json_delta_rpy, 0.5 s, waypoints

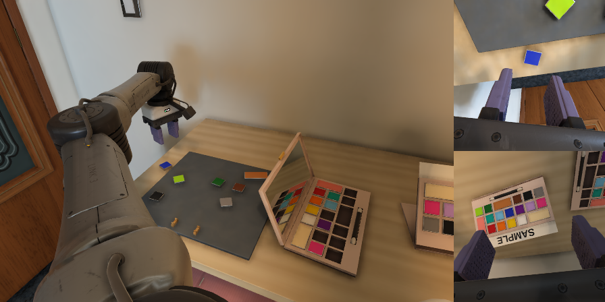R 515 -51 1088, 0 0 -100, 0 100 0, 94. L 575 640 896, 0 0 -100, -94 34 0, 41. Base. Camera 11 182 1290, 76 36 -54, 41 -91 -3

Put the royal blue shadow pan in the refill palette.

{"right": {"position": {"x": 0.0, "y": -0.1, "z": 0.1}}, "left": {"position": {"x": -1.1, "y": 24.7, "z": -77.6}, "rotation": {"roll": 0.2, "pitch": -0.3, "yaw": -2.5}}, "base": {"forward": -0.1, "left": 0.0, "turn_left": 0.0}}
